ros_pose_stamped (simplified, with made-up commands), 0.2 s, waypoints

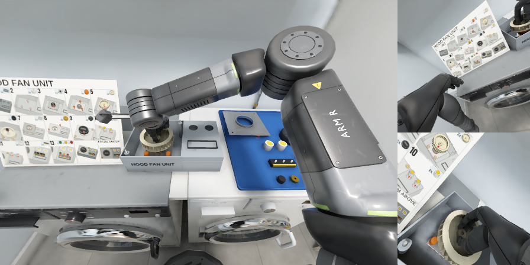R 532 -16 87, 3 -2 -100, 98 -18 4, 14, tips 15 31 124, 25 59 126, 6 62 126, -10 43 56, -22 42 51. L 331 422 204, 0 0 -100, -100 9 0, 96, tips 15 12 123, 21 -106 124, 4 -106 125, -13 -107 122, -28 -104 102. Base. Head -20 35. Camera 142 -28 444, 69 -28 -67, -34 -94 5
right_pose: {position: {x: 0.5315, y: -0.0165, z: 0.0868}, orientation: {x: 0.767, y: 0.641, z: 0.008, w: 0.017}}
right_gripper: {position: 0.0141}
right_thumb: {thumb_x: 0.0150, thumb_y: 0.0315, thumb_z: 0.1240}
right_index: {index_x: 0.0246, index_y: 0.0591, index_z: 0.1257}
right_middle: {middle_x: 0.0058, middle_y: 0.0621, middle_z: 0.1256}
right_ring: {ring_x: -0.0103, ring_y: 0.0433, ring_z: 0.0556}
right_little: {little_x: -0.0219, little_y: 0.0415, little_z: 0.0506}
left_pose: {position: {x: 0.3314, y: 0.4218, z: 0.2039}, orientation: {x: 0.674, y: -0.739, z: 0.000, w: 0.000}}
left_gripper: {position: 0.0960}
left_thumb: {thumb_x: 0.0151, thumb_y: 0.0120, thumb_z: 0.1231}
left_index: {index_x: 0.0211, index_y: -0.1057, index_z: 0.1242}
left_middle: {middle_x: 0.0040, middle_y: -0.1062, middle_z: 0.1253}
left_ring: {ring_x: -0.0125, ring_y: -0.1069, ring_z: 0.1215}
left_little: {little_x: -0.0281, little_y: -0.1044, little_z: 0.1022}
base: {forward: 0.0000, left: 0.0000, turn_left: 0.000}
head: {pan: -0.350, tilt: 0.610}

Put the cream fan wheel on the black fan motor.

right_pose: {position: {x: 0.5322, y: -0.0168, z: 0.0728}, orientation: {x: 0.767, y: 0.641, z: 0.007, w: 0.012}}
right_gripper: {position: 0.0000}
right_thumb: {thumb_x: 0.0161, thumb_y: 0.0410, thumb_z: 0.1216}
right_index: {index_x: 0.0231, index_y: 0.0546, index_z: 0.1242}
right_middle: {middle_x: 0.0059, middle_y: 0.0560, middle_z: 0.1230}
right_ring: {ring_x: -0.0105, ring_y: 0.0436, ring_z: 0.0553}
right_little: {little_x: -0.0214, little_y: 0.0415, little_z: 0.0506}
left_pose: {position: {x: 0.3314, y: 0.4222, z: 0.2038}, orientation: {x: 0.677, y: -0.736, z: 0.003, w: 0.000}}
base: {forward: -0.0002, left: 0.0000, turn_left: 0.000}
head: {pan: -0.341, tilt: 0.611}
